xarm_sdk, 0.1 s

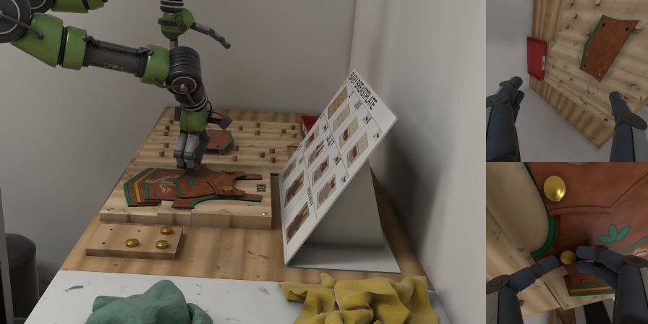R 433 -65 13, -1 -1 -100, -36 -93 2, 24, tips 0 -21 130, 12 20 131, -12 20 131. L 442 269 196, 58 8 -81, -80 -11 -59, 126, tips 0 75 145, 12 -74 147, -12 -74 147. Base. Camera 465 -1261 453, 6 94 -33, 100 -5 4
right.set_servo_cartesian([432.8, -64.5, 13.0, 179.1, 0.5, -21.1])
right.set_gripper_position(162)
right.move_thumb(0.0, -21.0, 129.6)
right.move_index(11.5, 20.2, 130.9)
right.move_middle(-11.5, 19.9, 130.8)
left.set_servo_cartesian([441.7, 269.1, 196.2, -143.9, 0.2, -82.2])
left.set_gripper_position(850)
left.move_thumb(0.0, 75.2, 145.4)
left.move_index(11.5, -74.1, 146.5)
left.move_middle(-11.5, -74.1, 146.5)
base.move(0.0, 0.0, 0.0)

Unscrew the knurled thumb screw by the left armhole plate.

right.set_servo_cartesian([433.8, -64.2, 9.5, 180.0, -0.1, -47.1])
right.set_gripper_position(161)
right.move_thumb(0.0, -21.2, 129.7)
right.move_index(11.5, 20.3, 130.8)
right.move_middle(-11.5, 19.5, 130.8)
left.set_servo_cartesian([441.9, 269.1, 196.1, -143.9, 0.2, -82.2])
